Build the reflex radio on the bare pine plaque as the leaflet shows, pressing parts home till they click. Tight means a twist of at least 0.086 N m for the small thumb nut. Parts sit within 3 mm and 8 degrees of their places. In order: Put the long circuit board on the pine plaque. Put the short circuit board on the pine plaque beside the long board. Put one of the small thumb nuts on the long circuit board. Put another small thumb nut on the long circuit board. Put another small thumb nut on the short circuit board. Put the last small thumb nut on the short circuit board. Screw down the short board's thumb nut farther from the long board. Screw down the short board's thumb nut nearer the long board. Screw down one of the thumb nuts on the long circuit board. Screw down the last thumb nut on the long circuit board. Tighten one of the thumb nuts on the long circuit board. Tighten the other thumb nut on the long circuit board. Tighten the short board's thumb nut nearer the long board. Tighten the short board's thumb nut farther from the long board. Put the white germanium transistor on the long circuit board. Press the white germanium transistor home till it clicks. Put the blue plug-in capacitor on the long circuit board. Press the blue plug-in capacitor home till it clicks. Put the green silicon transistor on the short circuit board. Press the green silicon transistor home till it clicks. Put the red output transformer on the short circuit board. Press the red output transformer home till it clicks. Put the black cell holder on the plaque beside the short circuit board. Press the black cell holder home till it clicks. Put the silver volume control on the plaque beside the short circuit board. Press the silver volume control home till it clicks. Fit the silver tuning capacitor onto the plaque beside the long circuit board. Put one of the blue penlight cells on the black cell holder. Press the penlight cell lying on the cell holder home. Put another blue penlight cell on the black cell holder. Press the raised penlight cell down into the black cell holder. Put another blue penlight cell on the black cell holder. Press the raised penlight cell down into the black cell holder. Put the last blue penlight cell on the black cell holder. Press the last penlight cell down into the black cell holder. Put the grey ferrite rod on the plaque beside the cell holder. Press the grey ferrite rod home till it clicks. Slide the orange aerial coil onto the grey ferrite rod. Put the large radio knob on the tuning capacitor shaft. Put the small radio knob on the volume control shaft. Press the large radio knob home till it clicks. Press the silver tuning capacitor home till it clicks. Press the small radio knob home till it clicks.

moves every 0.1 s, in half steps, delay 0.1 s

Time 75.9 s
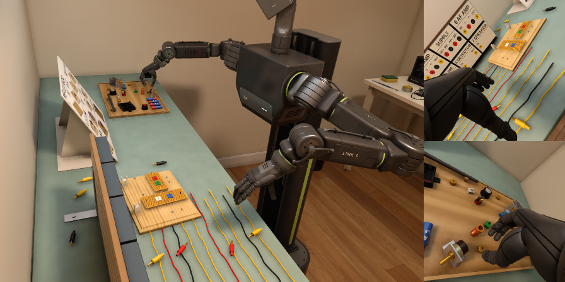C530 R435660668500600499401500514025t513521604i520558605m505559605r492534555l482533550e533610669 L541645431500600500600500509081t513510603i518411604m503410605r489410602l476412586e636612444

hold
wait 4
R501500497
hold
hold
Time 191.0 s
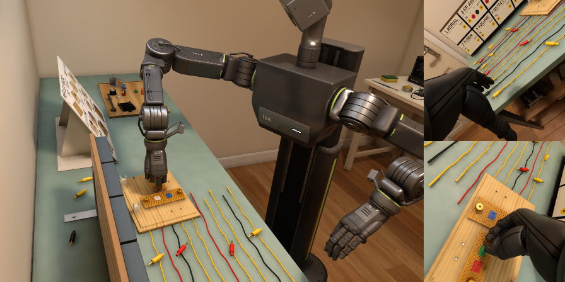C530 R474660468485589544529546416004t513531605i520548606m505548605r492534555l482533550e465586538 L588645392500600500594500535081t513510603i518411604m503410605r489410602l476412586e677613430

R501500502499340498500e503504479
R502500504499340498500
R502498504500340500500e504502476
R502498504500340500500e506490475
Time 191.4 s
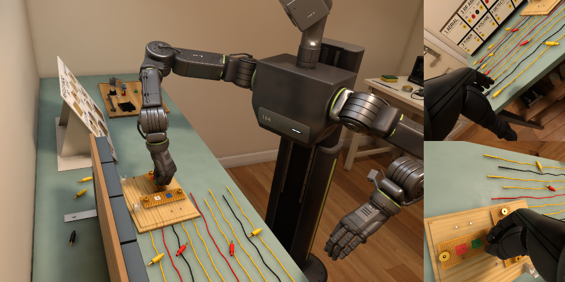C530 R473660467458589517583546468004t513531605i520548606m505548605r492534555l482533550e465588535 L588645392500600500594500535081t513510603i518411604m503410605r489410602l476412586e677613430

R502498504500340500500e509474473
R502500504502342499500e510470475
R502502504502342499500e511466477
R499504503502350499500e509474482
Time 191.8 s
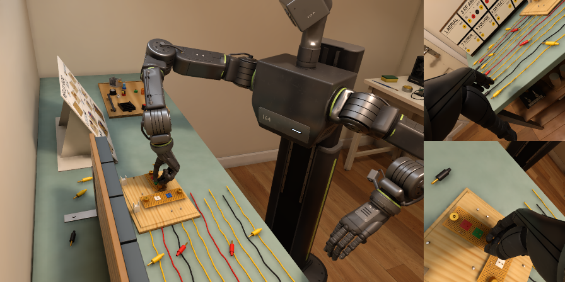C530 R473660466460589479578546542004t513531605i520548606m505548605r492534555l482533550e466585532 L588645392500600500594500535081t513510603i518411604m503410605r489410602l476412586e677613430

R499510503500388500500
R498516501500442500500
R500514500500520500500
R500510500500586500500e501502493
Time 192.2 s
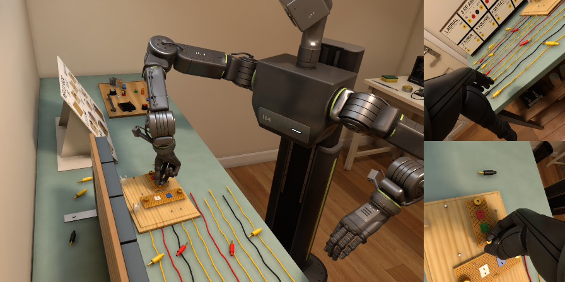C530 R474661465476589461546546576003t513531605i519546605m505547605r492534555l482533550e467583529 L588645392500600500594500535081t513510603i518411604m503410605r489410602l476412586e677613430

R499508498500630500500e499506498
R497506499500650500500i501503501e497508504
R497506499500658500500i501504501
R496506502500662500500i502505501e498498510
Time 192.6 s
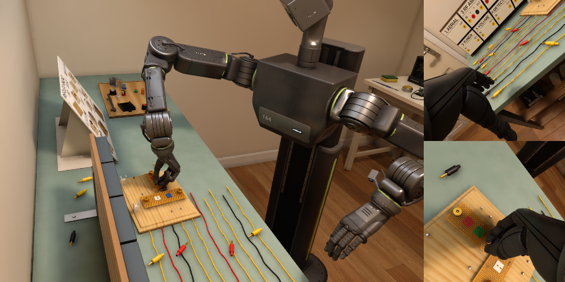C530 R473662466458589482581546536001t513531605i519545605m505546604r492534555l482533550e467583529 L589645392500600500594500535081t513510603i518411604m503410605r489410602l476412586e677613430

R496506502498662501500m500502501
R495504504498662501500i502506502m500503502e495500522
R497504504497662499500
R496504506497662499500i502507502m500504502e494506528
